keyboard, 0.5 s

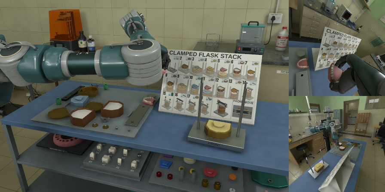R 41 315 961, 0 100 -1, 90 0 44, 50, tips 14 13 124, 23 77 126, 6 78 125, -10 43 56, -22 42 51. Base. Camera 1397, -1 41 91, 100 2 0

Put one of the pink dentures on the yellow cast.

> d86 r43 s63 q15 j1 x15
